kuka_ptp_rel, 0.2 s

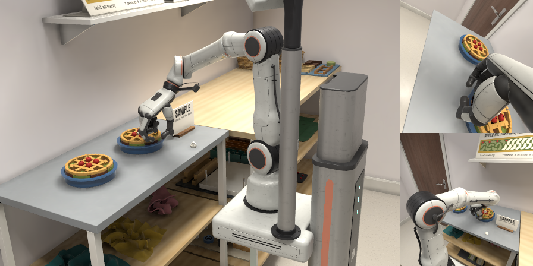R joints 18 -1 115 19 78 -121, 508 4 922, 2 1 -100, 44 90 2, 13, tips 24 42 155, 25 91 157, 9 62 105, -14 57 94, -30 55 84. Torso joints 365. Base. Camera -468 1327 1564, 48 -80 -35, -86 -50 -4

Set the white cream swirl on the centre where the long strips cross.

PTP_REL {A1 5.86, A2 0.14, A3 0.53, A4 -3.06, A5 5.44, A6 -9.34}
GRIP(13.8)
